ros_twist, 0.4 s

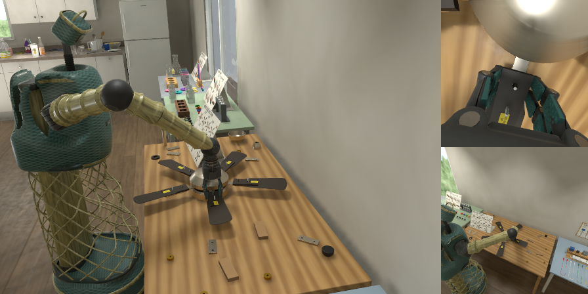R 771 -282 838, 1 0 -100, 97 25 1, 53. Base. Camera 984 -1802 1708, -10 92 -39, 99 9 -4

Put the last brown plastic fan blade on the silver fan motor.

twist: {linear: {x: 0.002, y: 0.000, z: -0.002}, angular: {x: 0.00, y: 0.00, z: 0.00}}
gripper: {position: 0.043}
cmd_vel: {linear: {x: 0.000, y: 0.000}, angular: {z: 0.000}}
